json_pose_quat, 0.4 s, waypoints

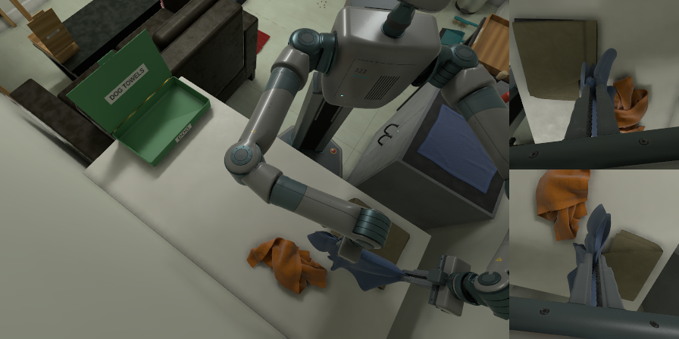R 647 -59 317, 5 12 -99, -93 37 0, 7. L 725 138 317, -5 -13 -99, 93 -37 0, 7. Base. Camera 722 -350 1112, -34 -1 -94, -10 99 3
{"right": {"position": [0.647, -0.059, 0.317], "rotation": [0.054, -0.560, 0.826, 0.039], "gripper": 0.007}, "left": {"position": [0.725, 0.138, 0.317], "rotation": [0.041, 0.826, 0.559, -0.058], "gripper": 0.007}, "base": [0.000, 0.000, 0.000]}

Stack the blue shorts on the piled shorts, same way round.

{"right": {"position": [0.692, 0.000, 0.307], "rotation": [0.060, -0.497, 0.865, 0.034]}, "left": {"position": [0.803, 0.188, 0.309], "rotation": [0.038, 0.865, 0.497, -0.061], "gripper": 0.008}}
